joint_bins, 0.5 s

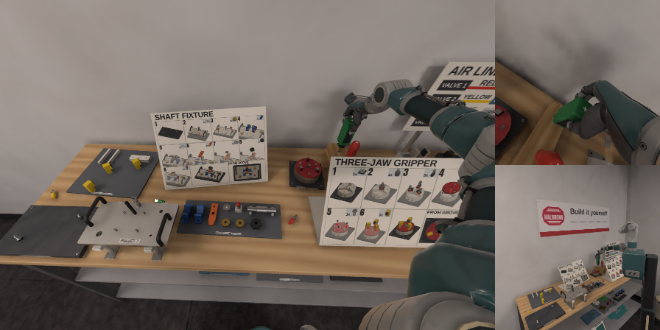R joints 92 71 -105 56 93 -43 7, 591 -619 195, 0 -1 -100, 93 -36 1, 36, tips 15 20 124, 23 70 126, 5 70 126, -10 43 56, -22 42 51. Torso joints 826. Base. Head -20 47. Camera 129 -35 667, 64 -23 -73, -34 -94 0

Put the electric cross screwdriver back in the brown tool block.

125 127 128 126 130 130 126 61 125 96 139 130 145 133 128 145 135 128 128 128 128 128 128 128 128 128 128 128 128
